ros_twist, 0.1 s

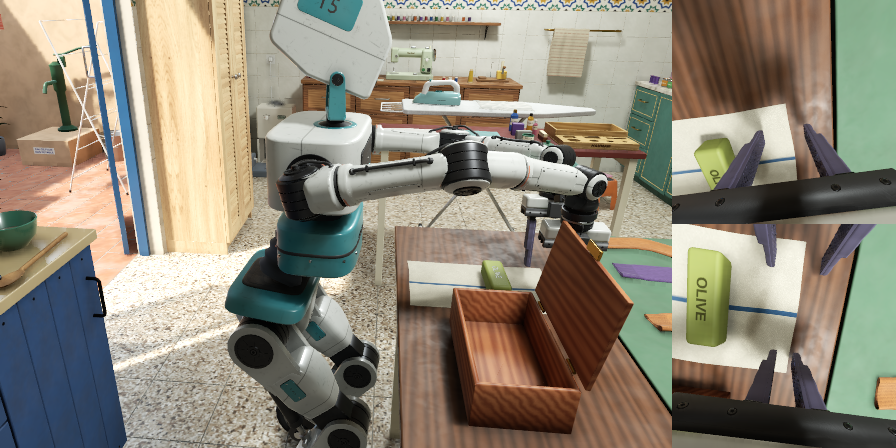R 601 -105 39, -1 4 -100, 100 7 -1, 24. L 592 39 39, 0 -16 -99, 100 7 -1, 63. Base. Camera 271 -1175 620, -15 91 -39, 99 17 1

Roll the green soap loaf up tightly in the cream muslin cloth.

right_twist: {linear: {x: -0.001, y: 0.003, z: -0.071}, angular: {x: 0.00, y: 0.00, z: 0.00}}
right_gripper: {position: 0.024}
left_twist: {linear: {x: 0.001, y: 0.004, z: -0.070}, angular: {x: -0.01, y: 0.02, z: -0.01}}
left_gripper: {position: 0.024}
cmd_vel: {linear: {x: 0.000, y: 0.000}, angular: {z: 0.00}}
